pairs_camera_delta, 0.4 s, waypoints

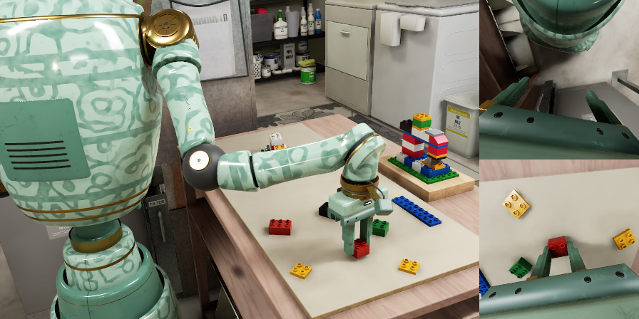R 234 169 883, 8 91 41, -87 26 -41, 30. L -369 140 1360, 7 91 41, -99 4 10, 110. Base. Camera 1321, -8 -91 -41

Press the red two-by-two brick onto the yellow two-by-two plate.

R: position x=-7 y=-50 z=+54 rotation rx=+0.6 ry=+4.1 rz=+2.2 grip=-10 | L: position x=+0 y=+0 z=+0 | base forward=+0 left=+0 turn_left=+0.0
